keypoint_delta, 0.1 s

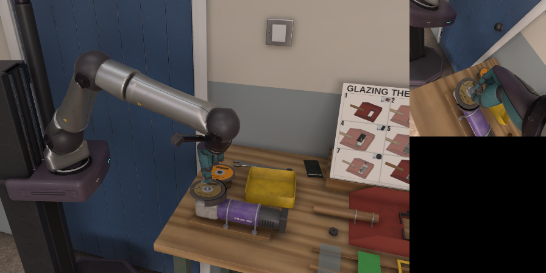R -6 583 868, 0 100 0, -21 0 98, 4, tips 15 33 124, 16 61 124, 7 45 63, -10 43 56, -22 41 51. Base. Camera 735, -1 47 88, 100 2 0

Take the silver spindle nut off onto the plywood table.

R496499482492499504508499495t501511496i501490497m500500500r500500500l501499501 B500500500
